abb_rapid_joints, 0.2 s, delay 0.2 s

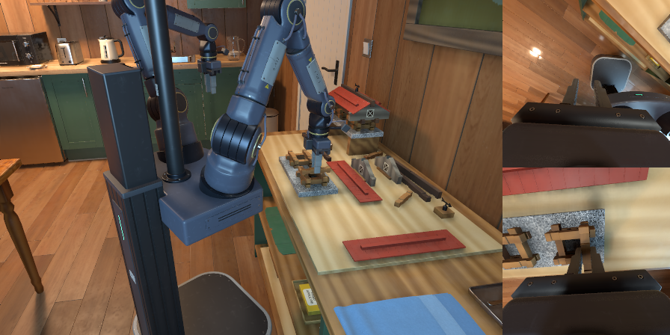R joints -34 36 -40 119 4 32 26, 391 -201 95, 0 0 -100, -49 -87 0, 15. L joints 20 -7 9 114 -20 70 -5, 316 327 283, 0 0 -100, 0 -100 0, 29. Torso joints 539. Base. Camera -418 -873 610, 55 71 -44, 78 -62 -1
T_ROB_R: MoveAbsJ [-33.7,36.3,-39.8,118.9,4.0,31.7,25.8], vmax, fine, tool0;
T_ROB_R: g_MoveTo 15.1;
T_ROB_L: MoveAbsJ [19.6,-7.1,8.9,113.6,-19.7,70.5,-4.7], vmax, fine, tool0;
T_ROB_L: g_MoveTo 29.0;
Set_torso [539.2];
Set_base [0.0,0.0,0.0];

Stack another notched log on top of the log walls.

T_ROB_R: MoveAbsJ [-33.1,36.7,-39.4,119.0,4.3,31.0,25.5], vmax, fine, tool0;
T_ROB_R: g_MoveTo 0.1;
